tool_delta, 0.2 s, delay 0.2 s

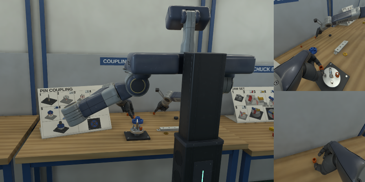R 169 509 1749, -53 80 29, 44 -4 90, 14, tips 14 26 124, 15 68 125, 7 44 74, -10 40 66, -21 39 59. L -14 425 1331, 41 91 -6, -24 4 -97, 4, tips 15 -34 124, 15 -61 125, 7 -45 63, -10 -42 56, -22 -42 51. Base. Camera 548, 1 20 98, 100 -3 0

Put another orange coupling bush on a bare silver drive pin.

R500501501t500500500i500499500m500499500r500500500l500500500 L495512527494501513496t501491497i501509497m500500500r500500500l501501500 B500500500
